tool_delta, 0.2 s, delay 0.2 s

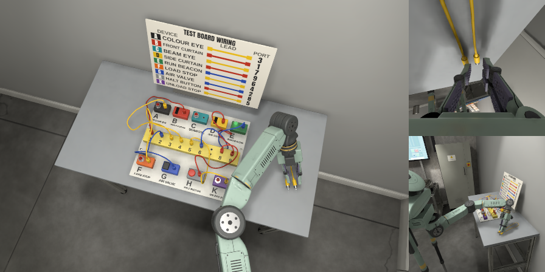R 321 1115 240, 28 78 -56, 95 -31 4, 24. Base. Camera 2020, -1 94 34, 100 1 0

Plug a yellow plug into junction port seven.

R488500484 B500500500
